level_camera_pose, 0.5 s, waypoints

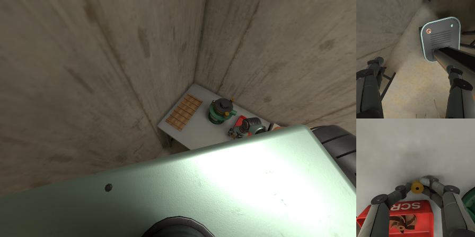R 409 844 262, 0 100 0, -78 0 63, 15, tips 0 -16 144, 12 16 145, -12 18 146. L -273 813 -107, 0 100 0, 100 0 -4, 126, tips 0 75 146, 12 -74 147, -12 -74 147. Base. Camera 867, 0 90 44, 100 0 0
R602711316500600500422500563015t500500500i500500500m500500500 L432703223500600500600500496126t500500500i500500500m500500500 B500500500

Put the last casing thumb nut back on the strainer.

R596685320500600501401500513001t500519491i500486495m500483494
